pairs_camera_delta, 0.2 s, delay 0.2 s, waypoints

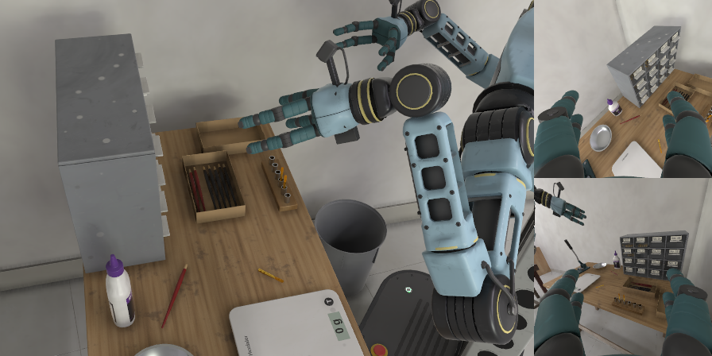R 209 -289 1290, -75 48 -46, -66 -47 58, 112, tips 19 -66 131, 19 66 131, -19 66 131, -19 -66 131. L 8 -81 846, -85 14 50, 43 -34 83, 112, tips 19 66 131, 19 -66 131, -19 -66 131, -19 66 131. Camera 957, 6 -72 -69

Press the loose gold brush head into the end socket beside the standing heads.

L: position x=-3 y=+9 z=+11 grip=-17 thumb thumb_x=+0 thumb_y=-12 thumb_z=+0 index index_x=+0 index_y=+12 index_z=+0 middle middle_x=+0 middle_y=+12 middle_z=+0 ring ring_x=+0 ring_y=-12 ring_z=+0
